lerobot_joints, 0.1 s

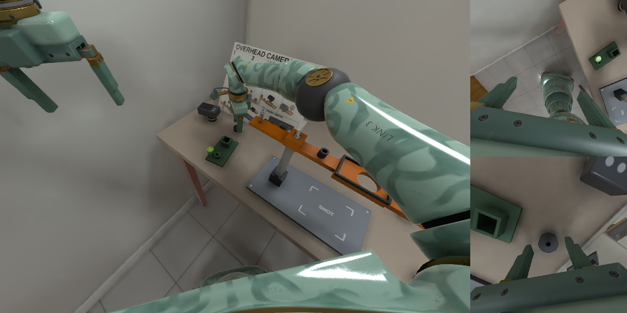R joints 100 1 -122 32 -88 89 -90, 653 -119 35, 0 -1 -100, 100 1 0, 58. L joints 130 44 -97 98 158 -126 100, 472 218 300, 0 0 -100, 0 -100 0, 110. Torso joints 288. Base. Camera 160 -14 470, 60 -11 -79, -19 -98 0
{"right_j1.pos": 99.9, "right_j2.pos": 0.7, "right_j3.pos": -122.1, "right_j4.pos": 31.8, "right_j5.pos": -88.2, "right_j6.pos": 88.8, "right_j7.pos": -89.7, "right_grip.pos": 53, "left_j1.pos": 129.8, "left_j2.pos": 43.5, "left_j3.pos": -96.8, "left_j4.pos": 98.5, "left_j5.pos": 158.4, "left_j6.pos": -125.8, "left_j7.pos": 100.4, "left_grip.pos": 100, "t1.pos": 288.2, "forward.pos": 0.0, "left.pos": 0.0, "turn_left.pos": 0.0}

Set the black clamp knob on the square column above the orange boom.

{"right_j1.pos": 98.1, "right_j2.pos": 0.0, "right_j3.pos": -122.1, "right_j4.pos": 29.8, "right_j5.pos": -88.3, "right_j6.pos": 87.8, "right_j7.pos": -90.1, "right_grip.pos": 53, "left_j1.pos": 129.9, "left_j2.pos": 43.5, "left_j3.pos": -96.8, "left_j4.pos": 98.5, "left_j5.pos": 158.4, "left_j6.pos": -125.8, "left_j7.pos": 100.4, "left_grip.pos": 100, "t1.pos": 288.2, "forward.pos": 0.0, "left.pos": 0.0, "turn_left.pos": 0.0}
